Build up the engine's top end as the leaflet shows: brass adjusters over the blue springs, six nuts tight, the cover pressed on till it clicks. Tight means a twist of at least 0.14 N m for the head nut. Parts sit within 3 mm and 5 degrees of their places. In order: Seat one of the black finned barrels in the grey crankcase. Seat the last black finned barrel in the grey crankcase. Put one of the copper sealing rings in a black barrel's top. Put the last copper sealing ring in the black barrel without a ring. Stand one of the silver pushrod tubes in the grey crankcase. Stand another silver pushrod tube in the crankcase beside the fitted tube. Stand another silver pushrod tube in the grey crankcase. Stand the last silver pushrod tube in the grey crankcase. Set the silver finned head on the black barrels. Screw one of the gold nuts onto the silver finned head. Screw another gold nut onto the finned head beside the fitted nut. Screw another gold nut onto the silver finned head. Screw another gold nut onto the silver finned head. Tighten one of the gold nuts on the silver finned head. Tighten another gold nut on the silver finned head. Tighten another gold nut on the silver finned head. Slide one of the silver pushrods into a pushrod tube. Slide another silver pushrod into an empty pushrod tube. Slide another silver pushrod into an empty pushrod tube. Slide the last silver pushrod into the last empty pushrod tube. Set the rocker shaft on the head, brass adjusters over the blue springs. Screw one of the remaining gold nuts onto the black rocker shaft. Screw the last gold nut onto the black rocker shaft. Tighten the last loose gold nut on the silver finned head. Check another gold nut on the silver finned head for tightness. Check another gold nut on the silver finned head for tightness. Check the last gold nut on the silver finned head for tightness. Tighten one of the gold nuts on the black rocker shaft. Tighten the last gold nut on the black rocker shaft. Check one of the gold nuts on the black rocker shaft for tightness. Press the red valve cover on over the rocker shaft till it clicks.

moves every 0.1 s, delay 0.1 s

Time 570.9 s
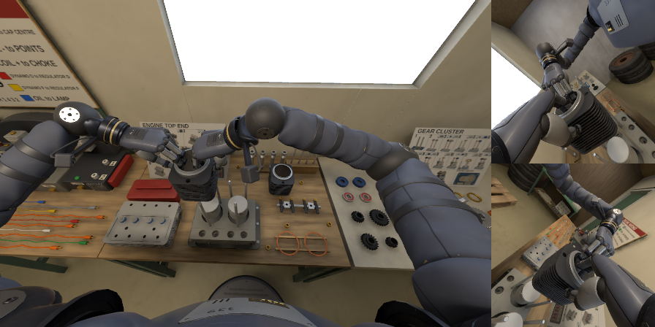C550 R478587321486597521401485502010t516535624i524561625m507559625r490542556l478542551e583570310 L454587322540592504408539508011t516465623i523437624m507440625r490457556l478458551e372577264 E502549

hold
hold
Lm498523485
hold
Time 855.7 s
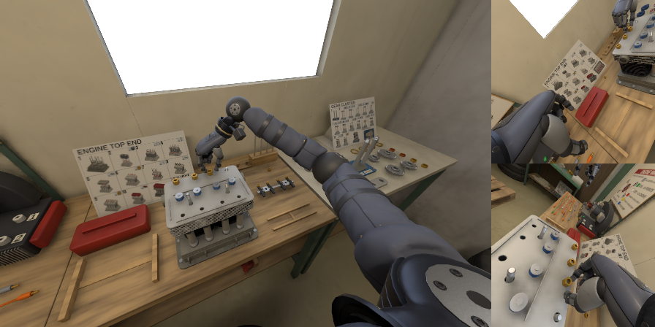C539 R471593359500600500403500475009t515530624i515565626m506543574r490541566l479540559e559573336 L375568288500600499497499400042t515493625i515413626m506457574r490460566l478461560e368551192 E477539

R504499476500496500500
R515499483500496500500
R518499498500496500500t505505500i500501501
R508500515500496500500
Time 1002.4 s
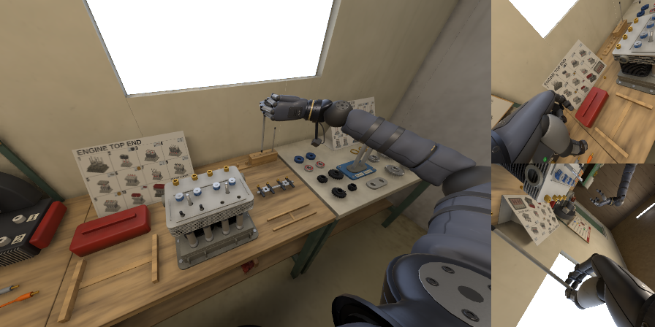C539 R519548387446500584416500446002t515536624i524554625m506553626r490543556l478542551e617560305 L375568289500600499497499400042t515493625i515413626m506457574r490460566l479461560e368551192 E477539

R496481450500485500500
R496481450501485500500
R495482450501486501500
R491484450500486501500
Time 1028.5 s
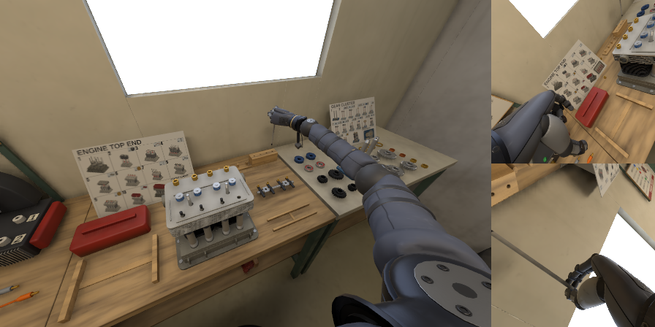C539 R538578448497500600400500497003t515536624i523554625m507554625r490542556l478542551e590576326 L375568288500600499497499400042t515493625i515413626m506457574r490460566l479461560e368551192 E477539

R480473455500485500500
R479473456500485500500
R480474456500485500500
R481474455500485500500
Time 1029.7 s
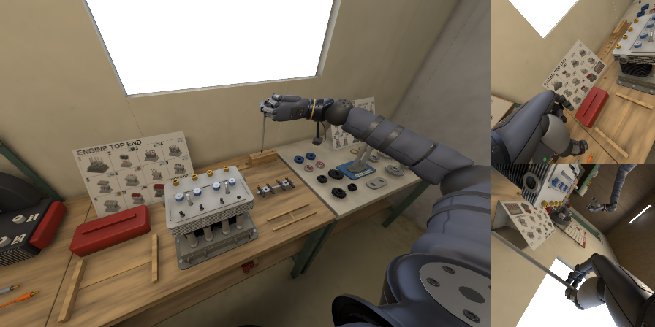C539 R518547386439500579421500439003t515536624i523554625m507554625r490542556l478542551e617560305 L375568289500600499497499400042t515493625i515413626m506457574r490460566l479461560e368551192 E477539

R496481449501485500500
R495481448500484500500
R493483448500484501500
R490486449500484501500
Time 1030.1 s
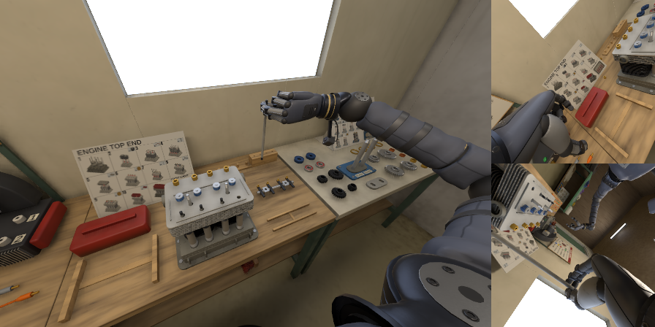C539 R516540363423501564436500423003t515536624i523554625m507554625r490542556l478542551e622556298 L375568289500600499497499400042t515493625i515413626m506457574r490460566l479461560e368551192 E477539

R484491450500484500500
R478496452500484500500
R472508459500484500500
R469518469500484501500
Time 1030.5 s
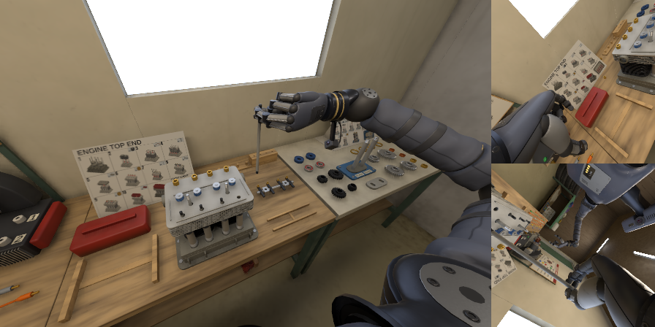C539 R509536340411501545455500411003t515536624i523554625m507554625r490542556l478542551e623556297 L375568289500600499497499400042t515493625i515413626m506457574r490460566l479461560e368552192 E477539

R475523483500489501500e487509519
R484523494500494500500e491506512
R493514498500497500500
hold
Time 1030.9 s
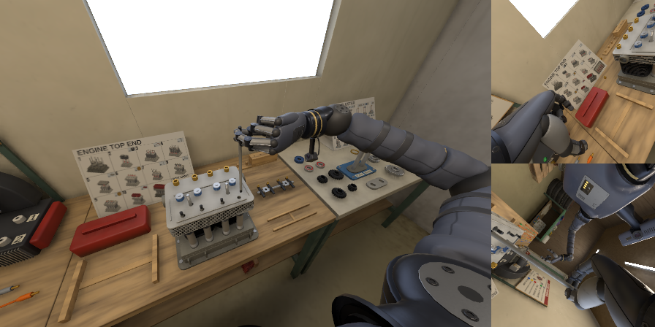C539 R498545331404500529471500404003t515536624i523554625m507554625r490542556l478542551e618560304 L375569288500600499497499400042t515493625i515413626m506457574r490460566l479461560e368551192 E477539

R500500500
hold
hold
hold
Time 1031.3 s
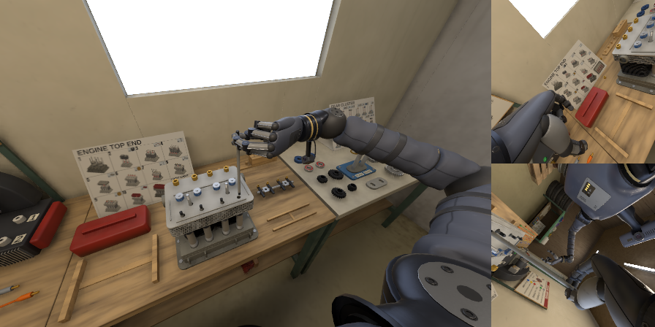C539 R498546331404500528472500404003t515536624i523554626m507554625r490542556l478542551e618560305 L375568289500600499497499400042t515493625i515413626m506457574r490460566l479461560e368552192 E477539

hold
hold
hold
R500505499502500500500
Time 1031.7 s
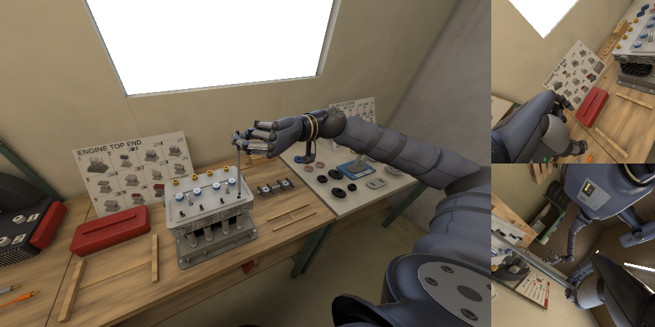C539 R498546331404500529471500404003t515536624i523554625m507554625r490542556l478542551e618560305 L375568289500600499497499400042t515493625i515413626m506457574r490460566l479461560e368552192 E477539

R500510499503500501500
R500513499
R500513499
R500515500
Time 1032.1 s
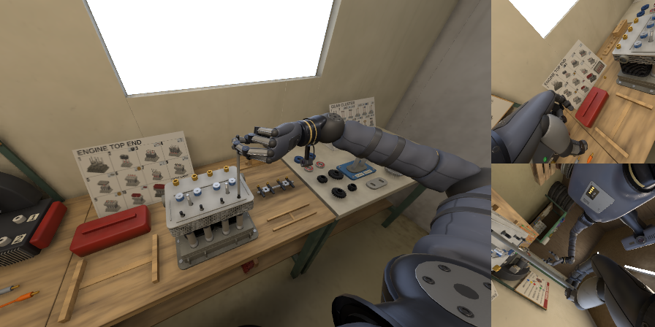C539 R498550330404498528472502404003t515536624i523554626m507554625r490542556l478542551e618561304 L375568289500600499497499400042t515493625i515413626m506457574r490460566l479461560e368551192 E477539

R500517500
R501521500
R501525500
R500530500499502500500
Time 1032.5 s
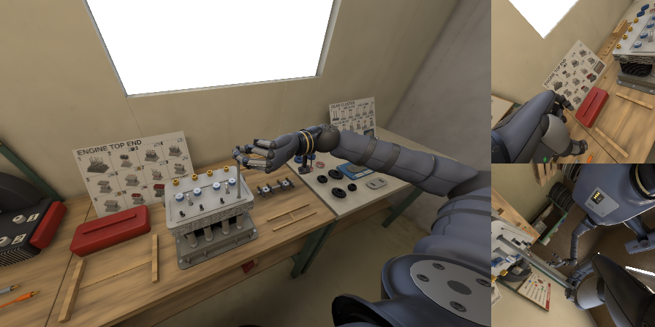C539 R498557330404498529471502404003t515536624i523554626m507554625r490542556l478542551e619562303 L375568289500600499497499400042t515493625i515413626m506457574r490460566l479461560e368552192 E477539

R500534500499504499500
R500537499500504499500
R500537499500504499500
R499537500499505499500
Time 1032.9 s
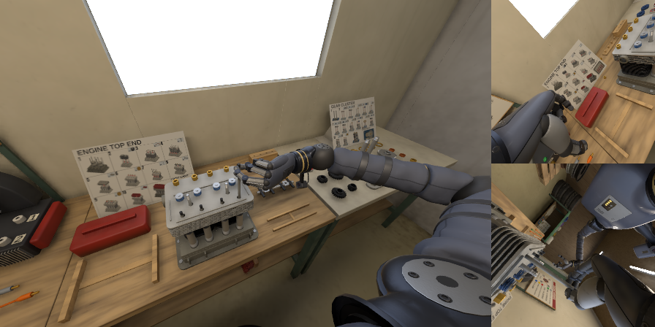C539 R498572331405499533467501405003t515536624i523554626m507554625r490542556l478542551e620564301 L375568289500600499497499400042t515493625i515413626m506457574r490460566l479461560e368552192 E477539

R500535500499504499500
R500528500499503500500
R500521500
R500518500
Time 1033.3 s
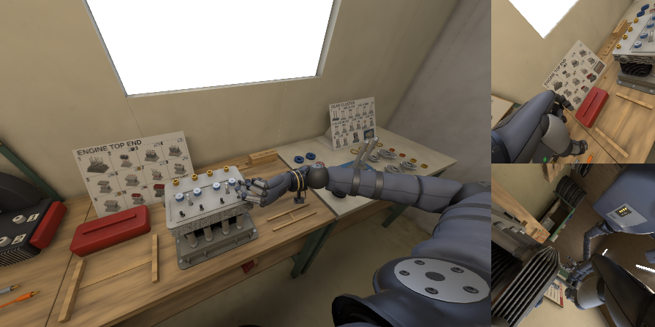C539 R498586331408500538462500408003t516536624i523554626m507554625r490542556l478542551e620567300 L375568288500600499497499400042t515493625i515413626m506457574r490460566l479461560e368551192 E477539

R500515500500500499500
R500509500
hold
hold
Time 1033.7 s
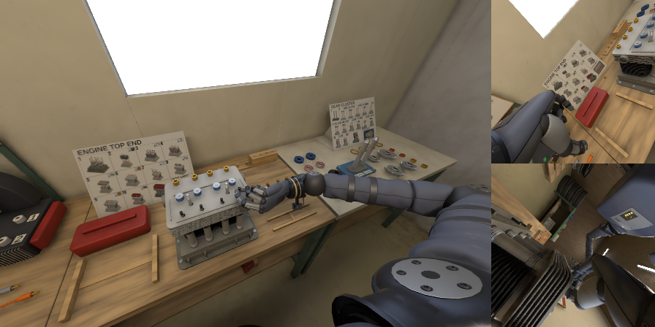C539 R498592331408500538462500408003t516536624i523554626m507554625r490542556l478542551e619569301 L375568289500600499497499400042t515493625i515413626m506457574r490460566l479461560e368551192 E477539

hold
Rt501507498m499498499r500501500
Rt501503499i500498499m500499500
Rt500499500i500501500m500501500r500499500
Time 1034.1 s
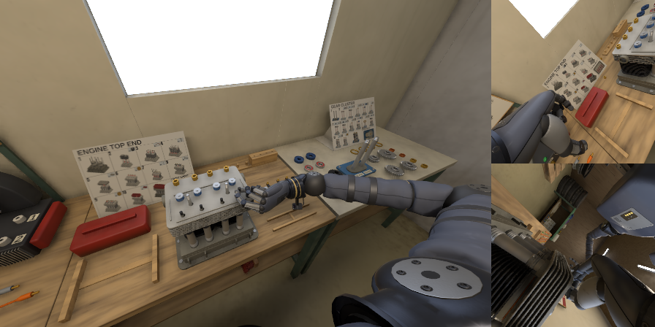C539 R498592331408500538462500408003t516536624i523554626m506554625r490542556l478542551e619569301 L375568289500600499497499400042t515493625i515413626m506457574r490460566l479461560e368552192 E477539

Rt500498500i500502500m500502500r500499500
Rt500497500i500503500m500503500
Rt500496500i500504500m500504500
Rt500498500i500504500
